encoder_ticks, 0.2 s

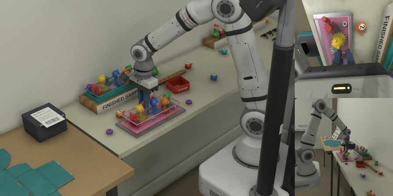R joints -21 13 118 2 48 -71, 466 178 60, 1 1 -100, 100 1 1, 17. Torso joints 341. Camera -601 1118 945, 64 -57 -52, -68 -73 -3
1811,2194,3385,2068,2600,1243,17,341

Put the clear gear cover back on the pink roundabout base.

1811,2193,3384,2069,2602,1244,0,341
